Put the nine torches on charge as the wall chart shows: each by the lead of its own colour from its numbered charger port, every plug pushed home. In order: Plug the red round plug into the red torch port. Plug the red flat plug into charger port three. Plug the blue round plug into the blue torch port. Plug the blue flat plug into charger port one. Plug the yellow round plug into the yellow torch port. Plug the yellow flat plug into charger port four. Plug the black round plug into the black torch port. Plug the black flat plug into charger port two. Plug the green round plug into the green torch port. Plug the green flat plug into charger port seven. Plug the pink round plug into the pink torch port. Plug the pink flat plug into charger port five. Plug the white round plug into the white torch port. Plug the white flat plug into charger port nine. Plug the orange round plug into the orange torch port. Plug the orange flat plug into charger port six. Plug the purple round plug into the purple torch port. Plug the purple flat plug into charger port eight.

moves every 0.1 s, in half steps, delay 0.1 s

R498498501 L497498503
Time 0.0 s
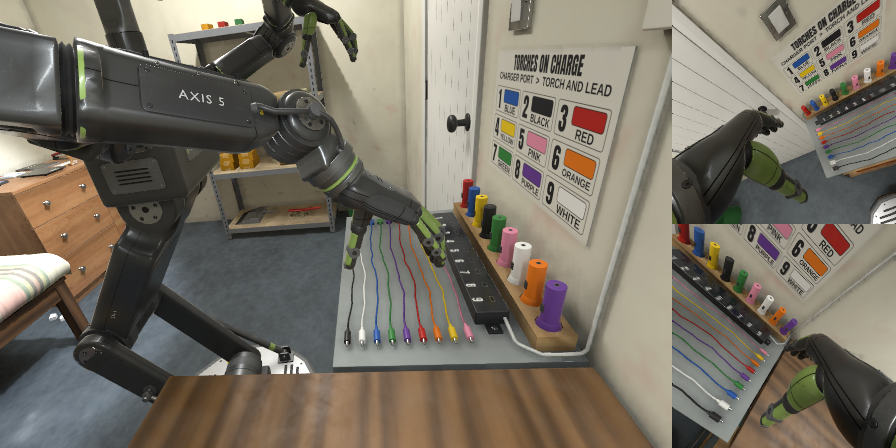C526 R511567354499600500600501506096t515488623i521606624m504606625r487607622l472604602e427494310 L494501470500600500400500494096t515512623i521394624m504394625r487393622l472396602e457483538

hold
R497496500
R495494497497500500500
R494494492e494496499
R495492488496500498500e492492499
R494490484494502499500e492492499
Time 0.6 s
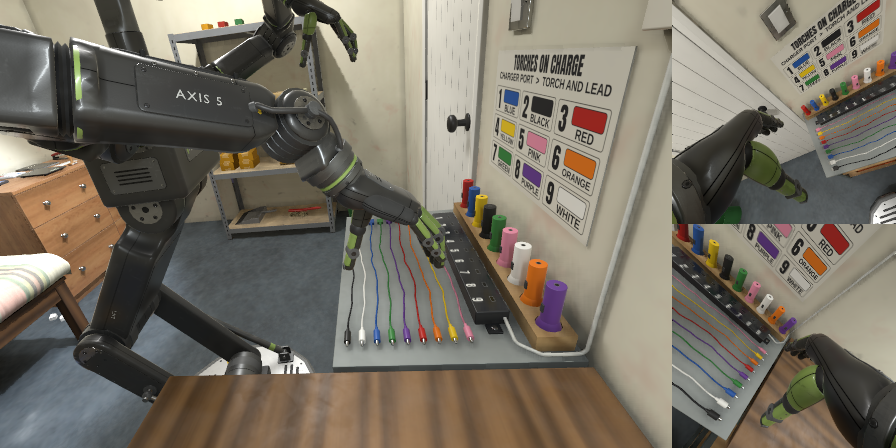C526 R510567353499600499600501506096t515488623i521606624m504606625r487607622l472604602e426494310 L494501470500600500400500494096t515512623i521394624m504394625r487393622l472396602e457483538

R492490481494502499500e489494499
R491490479493500498500e486494499
R488488476492500499500e483494498
R487486472492502499500e484492500
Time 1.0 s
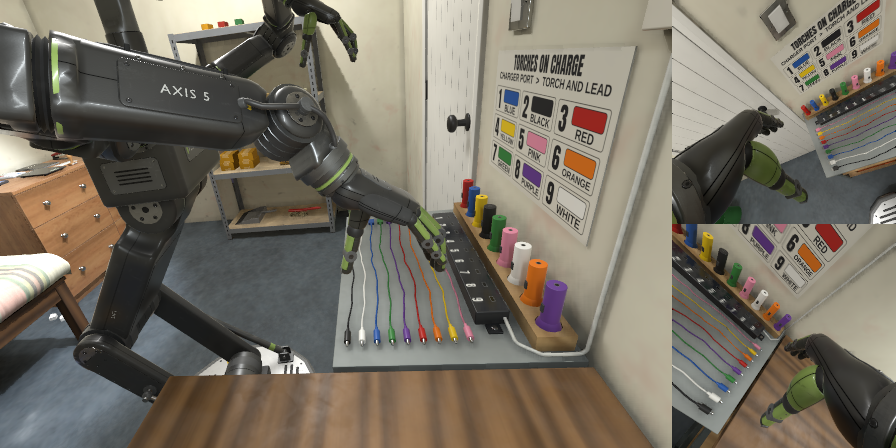C526 R509565349500600495600500506096t515488623i521606624m504606625r487607622l472604602e423493310 L494501470500600500400500494096t515512623i521394624m504394625r487393622l472396602e457483538

R486488470492502499500
R485488469490502500500
R482488466490502500500
R481486464490502500500
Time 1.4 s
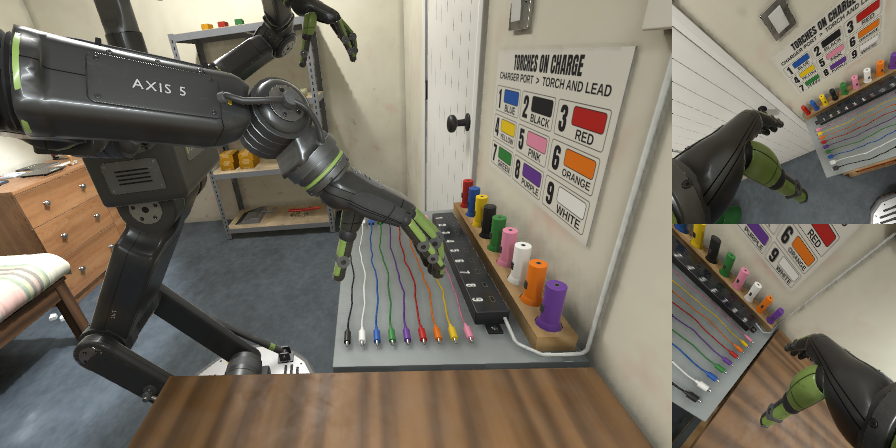C526 R507563342500599489600500504096t515488623i521606624m504606625r487607622l472604602e419492309 L494501469500600500400500494096t515512623i521394624m504394625r487393622l472396602e457483538

R479488465490502500500e475498498
R478490467491504502500e472508494
R476492468493504501500e472512494
R475492469493502501500e466510494
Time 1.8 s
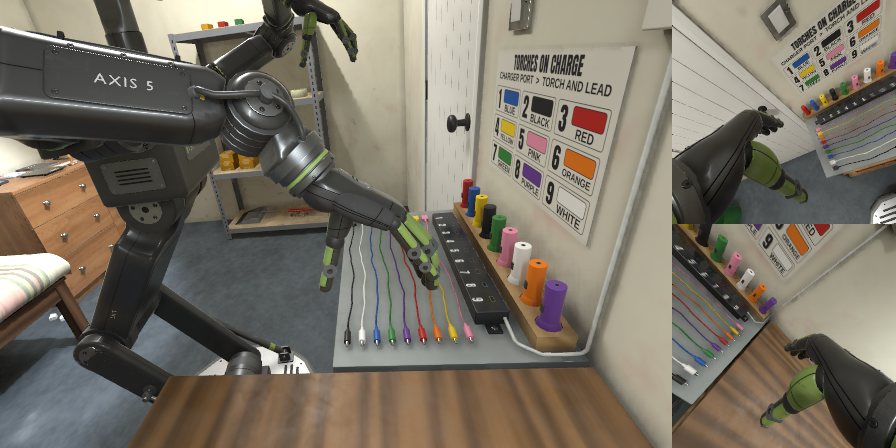C526 R503561334499599483600501503096t515488623i521606624m504606625r487607622l472604602e413492308 L494501470500600500400500494096t515512623i521394624m504394625r487393622l472396602e457483538

R476494471493500501500e469514494
R476498473494500502500e472518494
R475500476495502504500e475518495
R475502482495502504500e475520495
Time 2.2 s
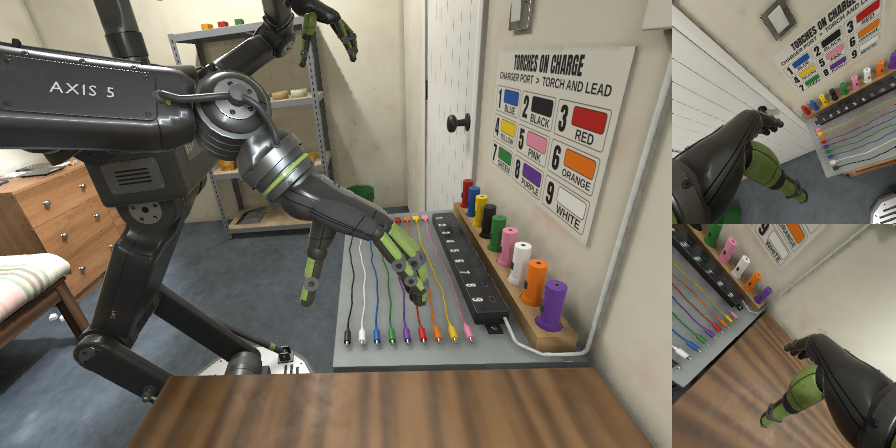C526 R498560327499598478600502502096t515488623i521606624m504606625r487607622l472604602e406494307 L494501469500600500400500494096t515512623i521394624m504394625r487393622l472396602e457483538

R477504485495500504500e478522495
R477504488497498503500e476522496
R480506491497498503500e478526495
R479508494498498504500e481528495
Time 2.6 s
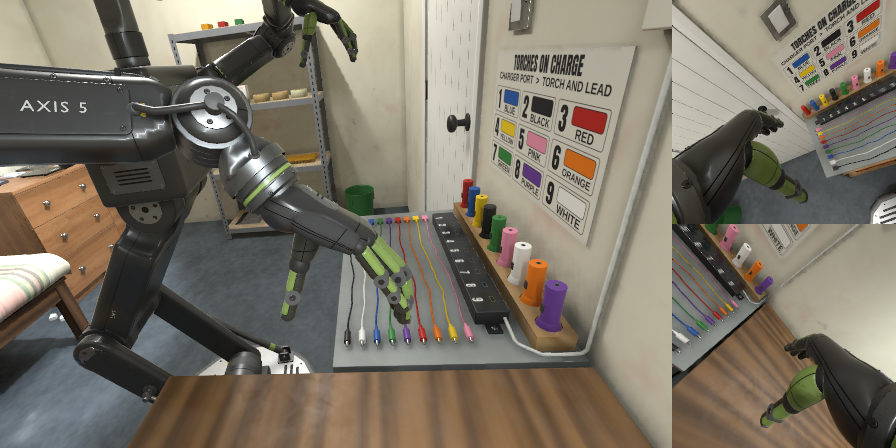C526 R493562323496597476600504502096t515488623i521606624m504606625r487607622l472604602e401499307 L494501470500600500400500494096t515512623i521394624m504394625r487393622l472396602e457483538

R483508498500496503500e487530497
R486508501500496503500e487526497
R485508504500494503500e492524499
R487510506500494503500e494524499
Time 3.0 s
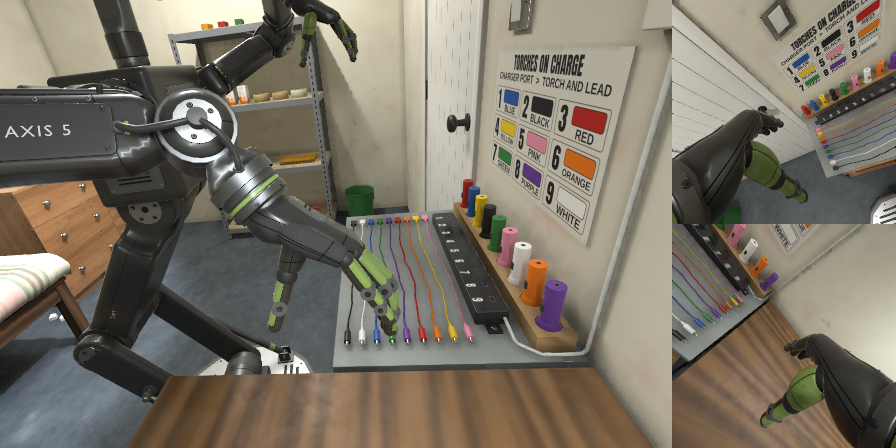C526 R490564322495597475600506504096t515488623i521606624m504606625r487607622l472604602e397504306 L494501469500600500400500494096t515512623i521394624m504394625r487393622l472396602e457483538

R489508506500494503500e493526498
R492508509500494503500e499524498
R493508511501494502500e496522498
R493508511501494502500e500518500
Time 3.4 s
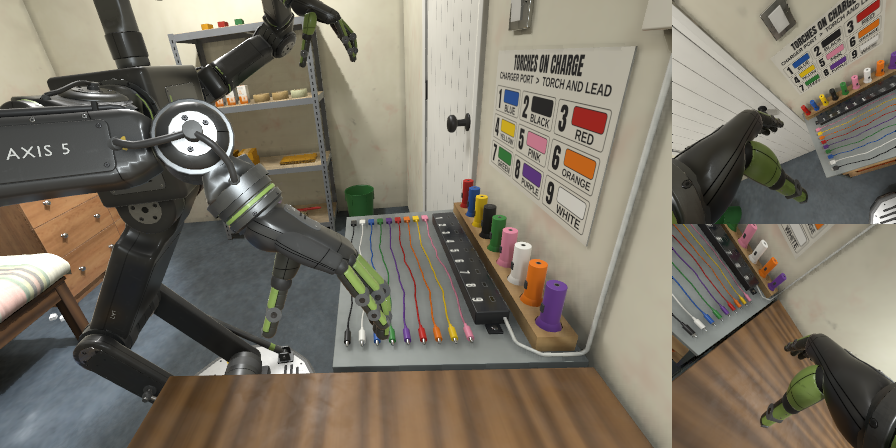C526 R488566323494597475599508509096t515488623i521606624m504606625r487607622l472604602e396510306 L494501470500600500400500494096t515512623i521394624m504394625r487393622l472396602e457483538

R496504511501494502500e500520497
R496504511500494503500e503516497
R496502511e503512497
R496504511500496500500e500514500 Le502502499
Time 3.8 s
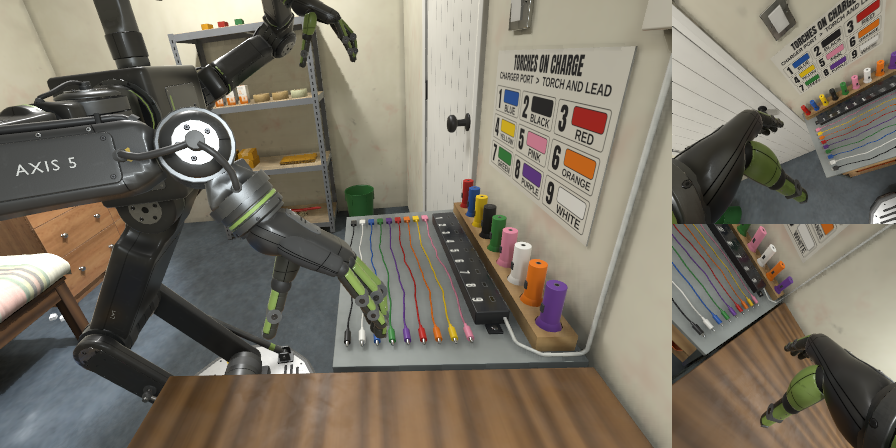C526 R487568325494597475599510513096t515488623i521606624m504606625r487607622l472604602e396514305 L494501470500600500400500494096t515512623i521394624m504394625r487393622l472396602e457483538

R498502510500496500500e501514502
R498500507500496500500e500508500
R498500507e497506500
R498498504500498500500
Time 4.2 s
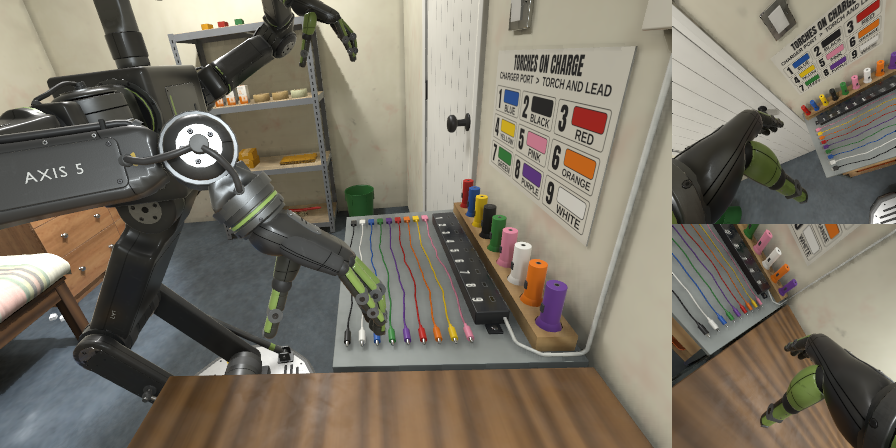C526 R487569327494597475598510516096t515488623i521606624m504606625r487607622l472604602e396516305 L494501469500600500400500494096t515512623i521394624m504394625r487393622l472396602e457483538

hold
hold
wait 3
R495496504
hold
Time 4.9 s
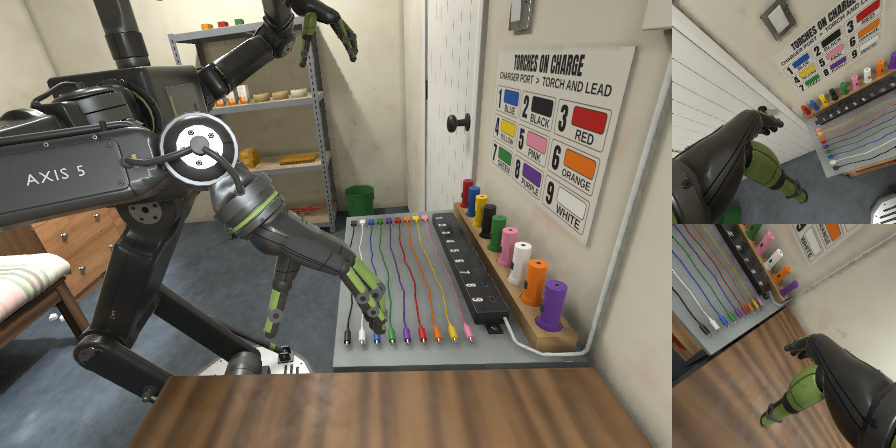C526 R487569327494597475598510517096t515488623i521606624m504606625r487607622l472604602e396516305 L494501470500600500400500494096t515512623i521394624m504394625r487393622l472396602e457483538

R497496503
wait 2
B503502502
B513507510
B526514521
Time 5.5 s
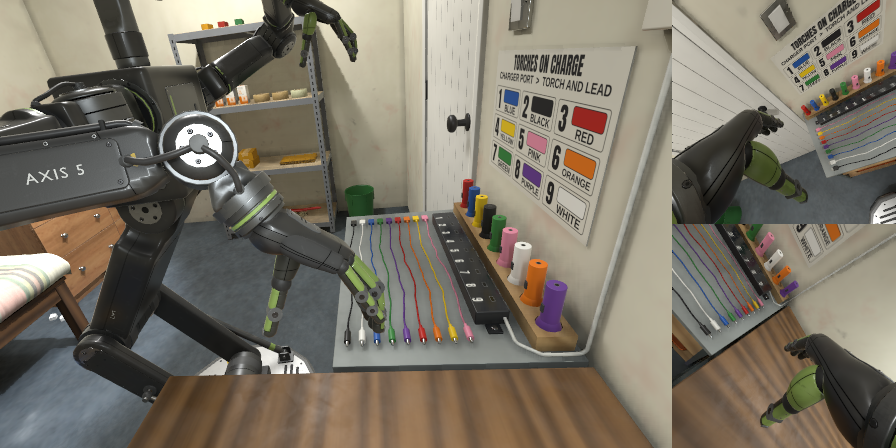C526 R487569328494597475598510517096t515488623i521606624m504606625r487607622l472604602e397516306 L494501470500600500400500494096t515512623i521394624m504394625r487393622l472396602e457483539

B538520531
B543523535
B541523533
B532518526
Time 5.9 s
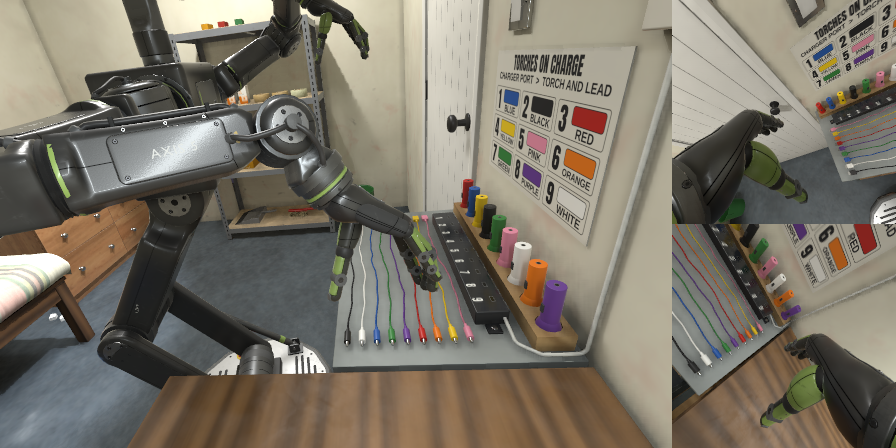C526 R510569344497597475596510525096t515488623i521606624m504606625r487607622l472604602e422516315 L505501487500600500401500486096t515512623i521394624m504394625r487393622l472396602e462483553

B518510515
hold
R485496489
hold
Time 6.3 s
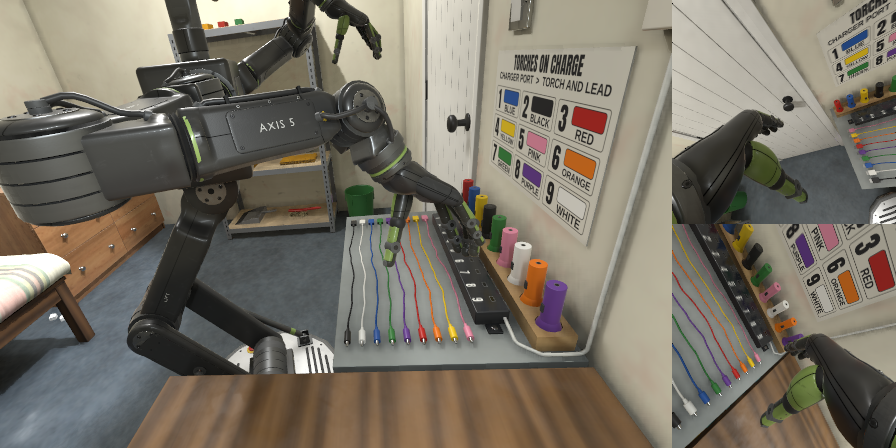C526 R524568357497597474595511530096t515488623i521606624m504606625r487607622l472604602e434517323 L512501500500600500402500481096t515512623i521394624m504394625r487393622l472396602e465482561

hold
hold
hold
hold
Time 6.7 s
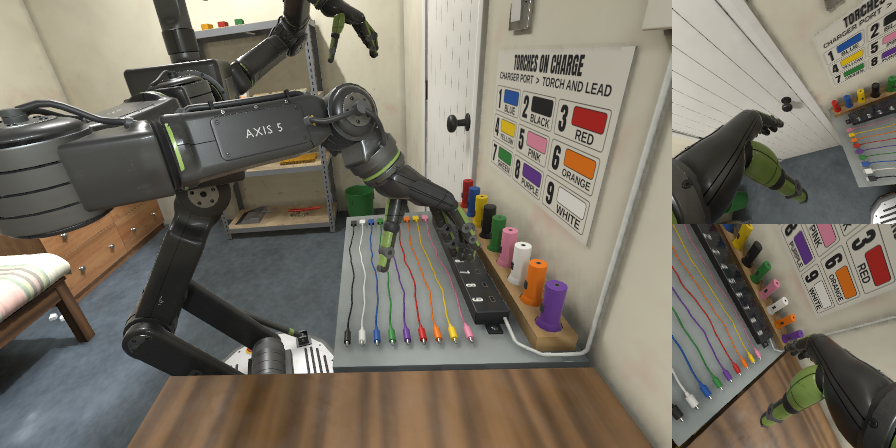C526 R522569355498597475595510530096t515488623i521606624m504606625r487607622l472604602e435516322 L511501497500600500402500481096t515512623i521394624m504394625r487393622l472396602e465483561

hold
hold
hold
R500502503 L500504503
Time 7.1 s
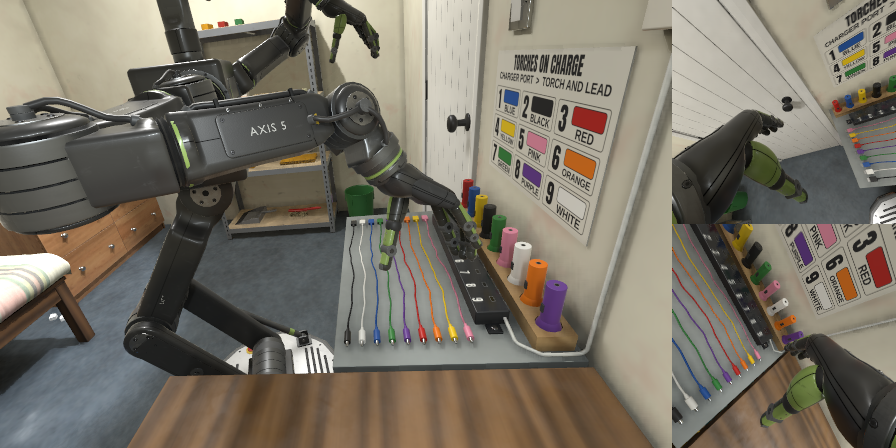C526 R523569356498597475595510530096t515488623i521606624m504606625r487607622l472604602e435517322 L511501498500600500402500481096t515512623i521394624m504394625r487393622l472396602e465483561

R501516504e503518500 L499518506e500518500
R500532503e500536500 L498534504e500536500
R496542501e500546500 L497544503e502546499
R496540501e498544501 L496540501e502544499
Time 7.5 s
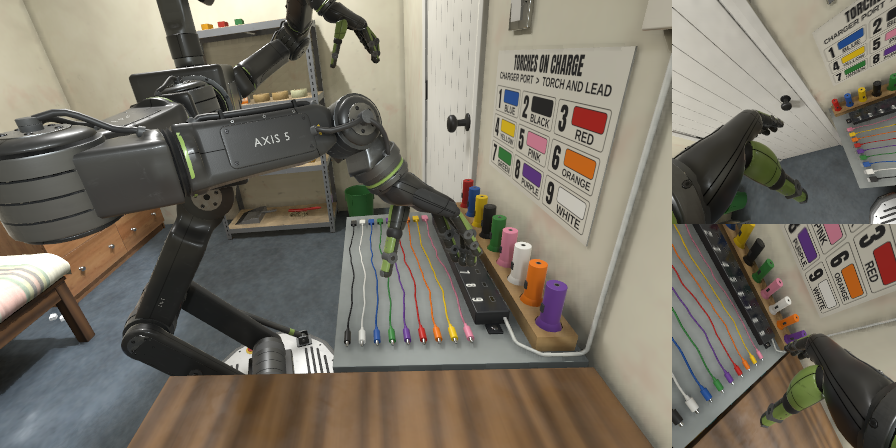C526 R523573356497597475595510530096t515488623i521606624m504606625r487607622l472604602e436520322 L511505498500600500402500481096t515512623i521394624m504394625r487393622l472396602e465487561

R498532501e500542500 L497534500e500538497
R498518501e500526500 L498520501e500522497
R498504501
hold
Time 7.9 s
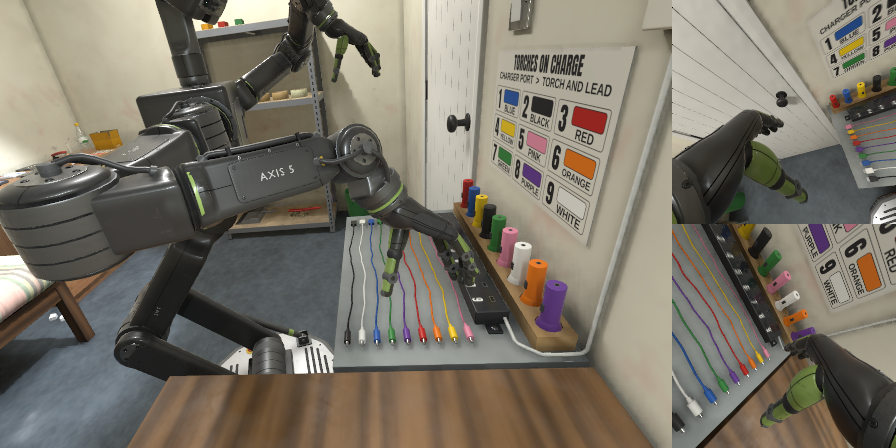C526 R523580356498597475595510530096t515488623i521606624m504606625r487607622l472604602e435528322 L511513498500600500402500481096t515512623i521394624m504394625r487393622l472396602e465495561

hold
hold
hold
Lm500502500
Li498500500m500519499r500511501l500502501
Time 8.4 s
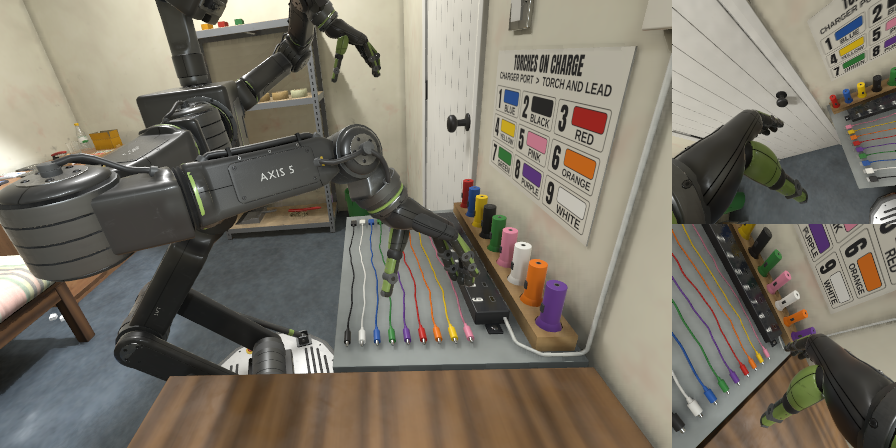C526 R523580356498597475595510530096t515488623i521606624m504606625r487607622l472604602e435528322 L511513498500600500402500481096t515512623i521394624m504394625r487393622l472396602e465495561

Li496500500m500544485r500542494l502524507
Li495500500m502555462r502563467l506554496
Lm502541456r503551448l507561468
Li498500500m502517469r502523457l505538455
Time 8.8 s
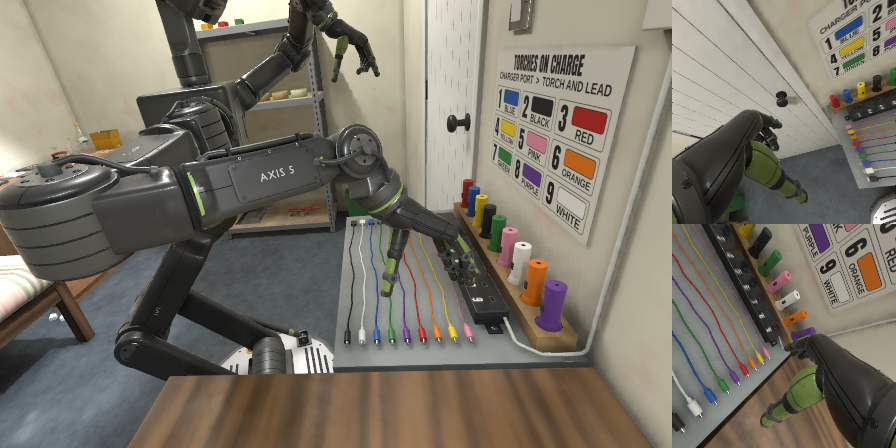C526 R523580356498597475595510530096t515488623i521606624m504606625r487607622l472604602e435528322 L511513498500600500402500481076t515512623i517395624m505448599r488450602l476438605e465495561

Ll501511465
Lm500501494l500500486
Lm500500496r500500498l501500497
Rm500498500 Lm500500497r500500498l501500498
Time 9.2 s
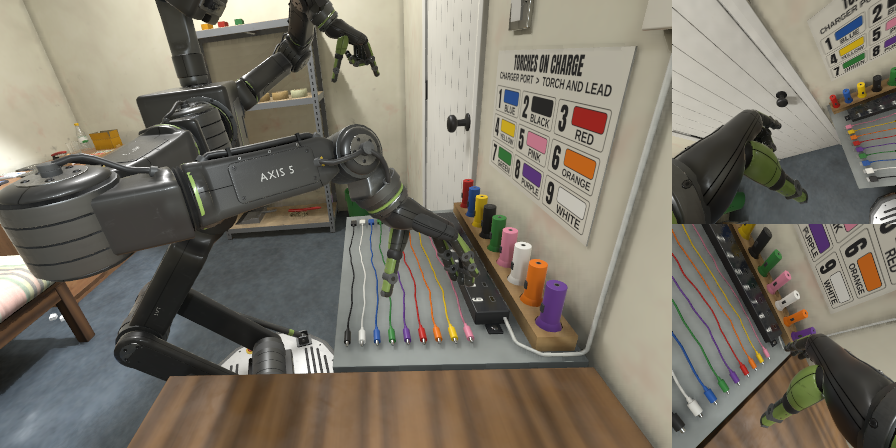C526 R523580356498597475595510530096t515488623i521606624m504606625r487607622l472604602e435528322 L511513498500600500402500481072t515512623i515395624m506456577r490461570l478462563e465495561

Ri498500500m500481499r500489501l500498501 Lr500500498
Ri496500500m500456485r500458494l502476507 Lr500500498l500500498
Ri495500500m502445462r502437467l506446496 Lr500500498
Rm502459456r503449448l507439468 Ll500500499
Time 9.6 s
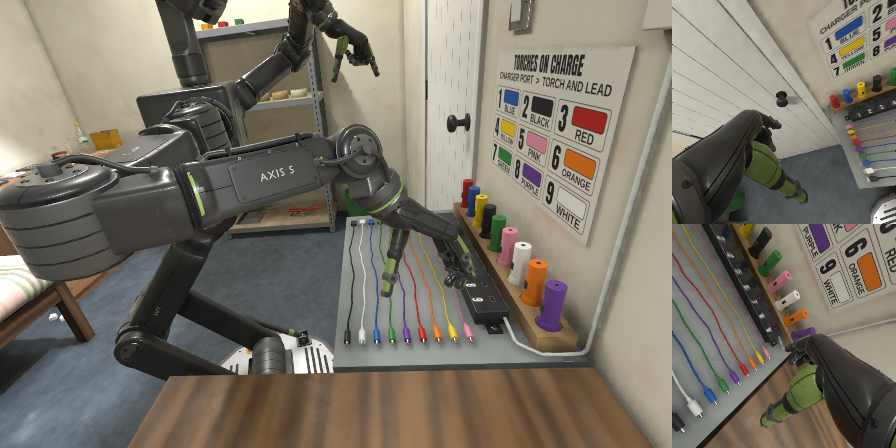C526 R523580356498597475595510530086t515488623i518605624m504572617r487577620l473589608e435528322 L511513498500600500402500481072t515512623i515394624m506456575r490461568l479462561e465495561

Ri498500500m502483469r502477457l505462455 Ll500499499
Rl501489465 Lr500499499
Rm500499494r500500495l500500486
Rt500501500i500499500m500499496r500501495l500501494 Lt500499500i500501500
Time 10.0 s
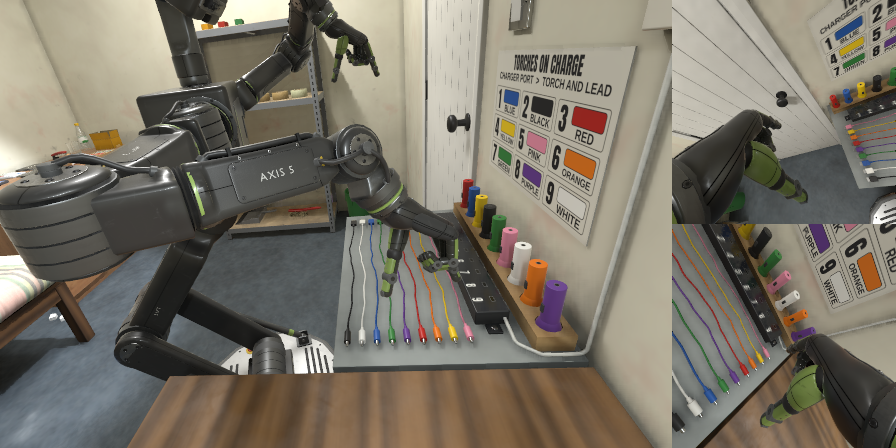C526 R523580356498597475595510530072t515488623i516605624m506544578r490539571l478538564e435528322 L511513498500600500402500481072t515512623i515394624m506456575r490460567l479461560e465495561

R497500503t500512501i500489501m500500497 L499506498503500500500t500488501i500511501e499494498
R495502504t500514501i500488501 L502518493506502501500t500488501i500512501e498486494
R492504506t500508501 L508538481510504500500t500485501i500515501e497476487
R489508509t500506500i500495500 L513560471516504500500t500487500i500514500e510478474
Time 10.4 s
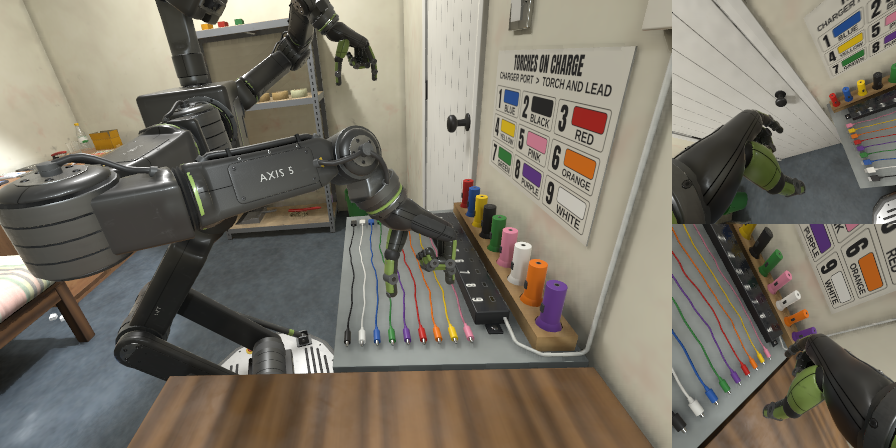C526 R522581356498597475595510530054t515500624i516594625m506544575r490540566l478539560e435528322 L512515497500600503402501482055t515501624i516406625m506456575r490460566l479461560e465493560

R488512510t500510501i500489501m500500499r500500499l501500499 L518576465521506501500t500487500i500513500e532494461
R487512513t500501500i500497500 L519584461524508501500t500487500i500512500
R487512513t500499500i500501500m500499500 L521590459526508500500t500488500i500512500
R487514513 L521590459526508500500t500490500i500512500
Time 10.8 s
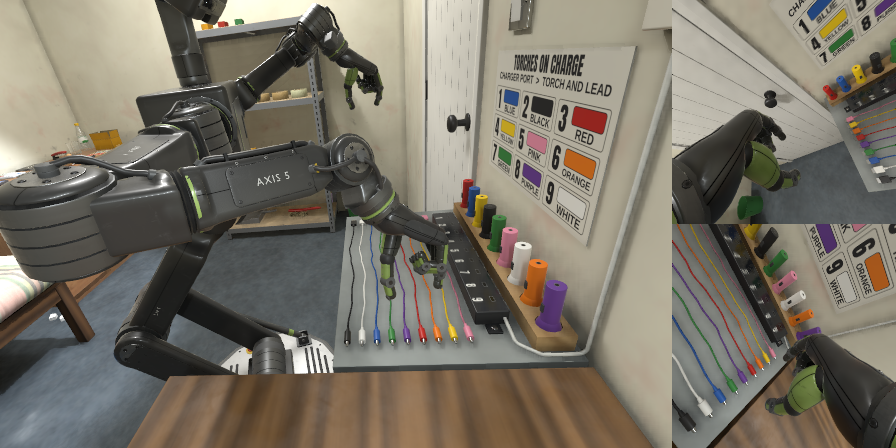C526 R520584358498597475595510530046t515505625i516587625m506544574r490540566l479539559e434528322 L516532489500598519401503487031t515485624i516423625m506456575r490460566l479461560e470492553

R486514511 L518588459524508501500t500491500i500510500
R485512513r500500501 L518590459523506499500t500492500i500504500e547522428
R485512513m500501500 L520590458524506498500t500497500i499503500
R487514513 L520588458526508500500t500496500
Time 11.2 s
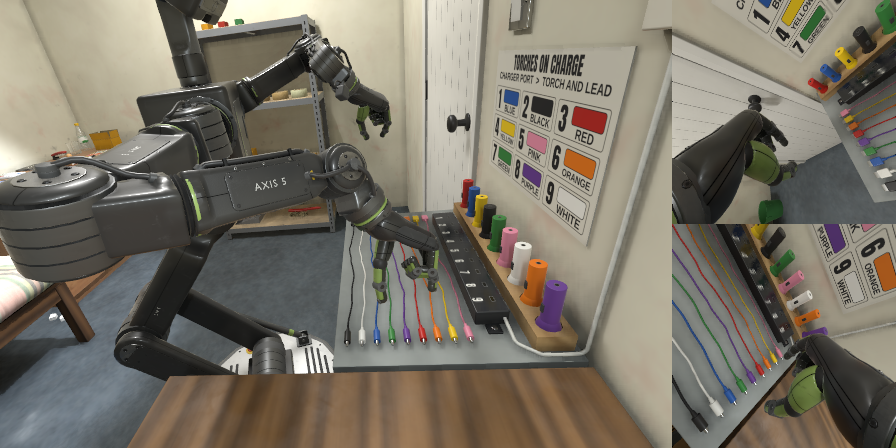C526 R517587361498597475595510530049t515503625i516590625m506543574r490540566l479539559e434528322 L521552480501593537400504493015t515474625i516433625m506456575r490460566l479461560e481496538

R487514513 L518588459524508501500t501492498i501509498m500500499r500500499l500500499
R486514514 L518590459524508501500t500499500i500501500m500500499r500500499l501500500
R488516510 L519590461524508498500t499500500m500501500r501500500e532576422
R489522509 L520590458524508498500t499503501m500500501r500500501e527606429
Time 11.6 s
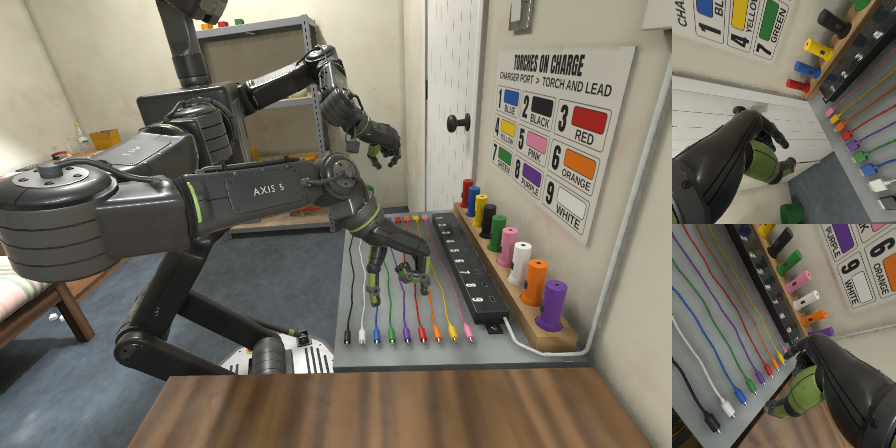C526 R515591363498597475595510530049t515503625i516590625m506544574r490540566l479539559e433528322 L525571472503584554400504499008t516470624i516437625m506456574r490460566l479461559e489505521

R491530508 L518588459523508499500e518618436
R494536505 L516584463521508501500e504612442
R497530503 L511566473518506500500e496592451
R498522501 L506544482513504500500e493568467
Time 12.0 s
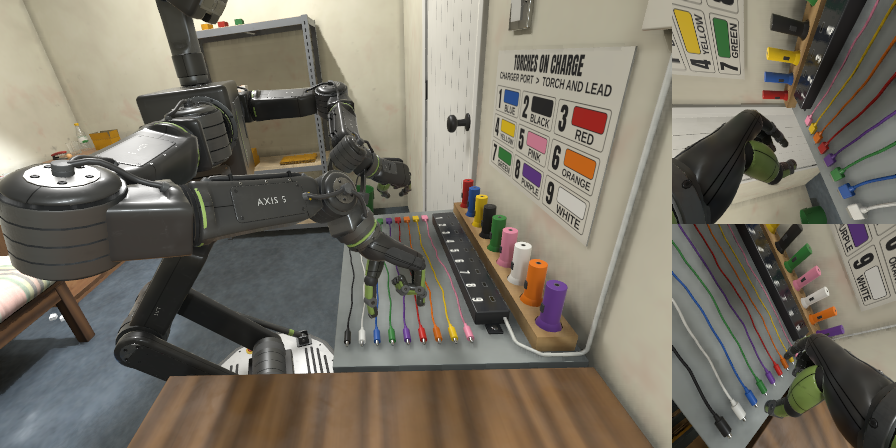C526 R514598364497597475595510530049t515503625i516590625m506544574r490540566l479539559e435527322 L530590463506574567400504505011t515472625i515435625m506456575r490460567l479461560e493528507

R498510501 L504520492506502498500e495536481
L502508499e496518493
Le499504496
hold
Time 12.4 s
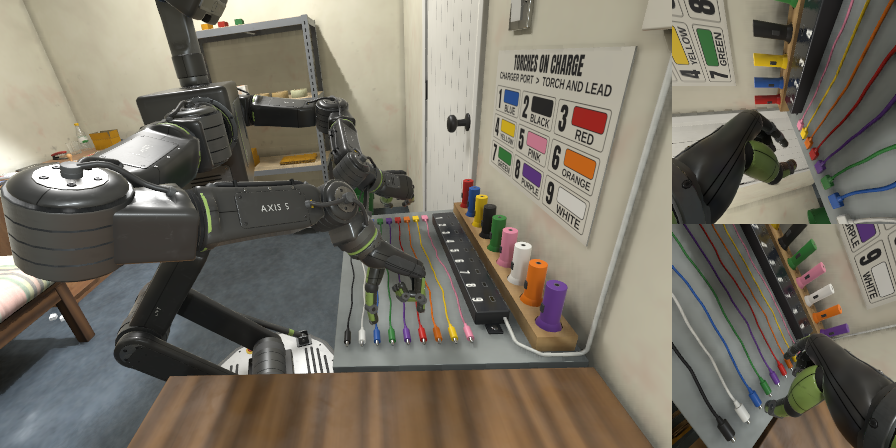C526 R514600364498597475595510530049t515503625i516590625m506544574r490540566l479539559e436528322 L531594462507571571400504506011t515472625i515435625m506456575r490460567l479461560e492538502

hold
R498502501
R498510501
R497518500
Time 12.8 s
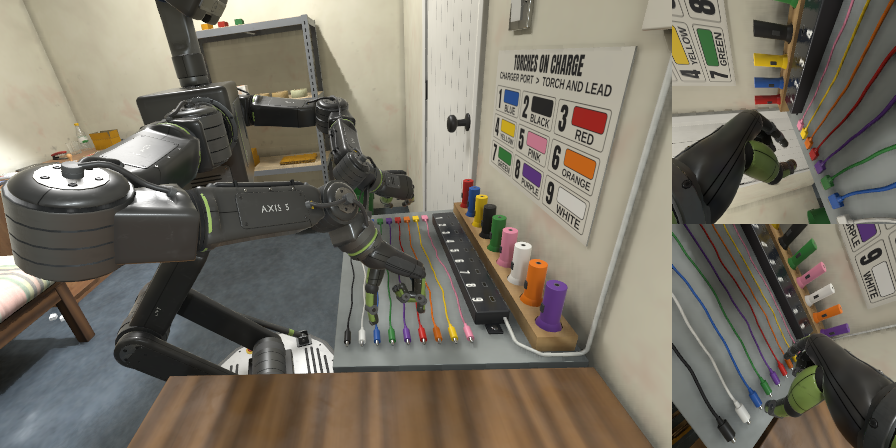C526 R514601364498597475595510530049t515503625i516590625m506544574r490540566l479539559e436528322 L531594462507571570400504506011t515472625i515435625m506456575r490460567l479461560e492538502

R497522500
R497518490
R495508475
R495502465
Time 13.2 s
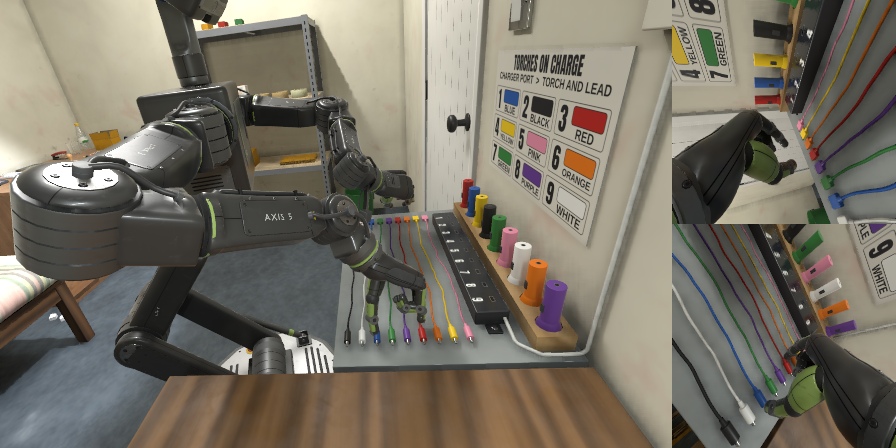C526 R514605362497597475595510530049t515503625i516590625m506544574r490540566l479539559e437528322 L531594462507571570400504506011t515472625i515435625m506456575r490460567l479461560e492538502

R494498461
R495498463
R496496470
R496496480
